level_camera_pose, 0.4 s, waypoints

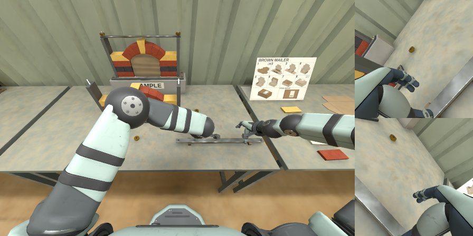R 342 531 361, 0 100 0, -1 0 100, 81, tips 13 -11 103, 20 89 104, 5 89 105, -8 34 56. L 89 532 360, -1 100 0, 0 0 -100, 44, tips 13 -11 104, 20 -68 105, 5 -68 105, -8 -33 56. Base. Head 0 48. Camera 604, 0 74 67, 100 0 0
R586633340500600500499500600081t500500500i500500500m500500500r500500500 L522633340499600500500500400044t500500500i500500500m500500500r500500500 B500500500 E500500

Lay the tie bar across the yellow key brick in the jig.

R585633340500600500499500600081t500501500 L522633340500600500500500400044 B494477500
